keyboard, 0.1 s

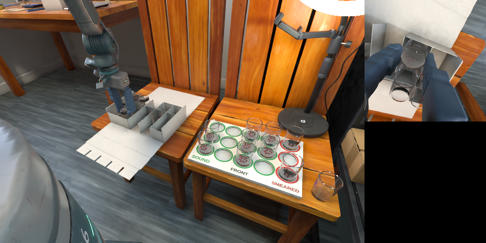R -264 405 614, 0 100 0, -90 0 44, 41. Base. Camera 901, -4 62 78, 100 7 0

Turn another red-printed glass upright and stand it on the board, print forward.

> r22 s2 i1 q3 l1 x3
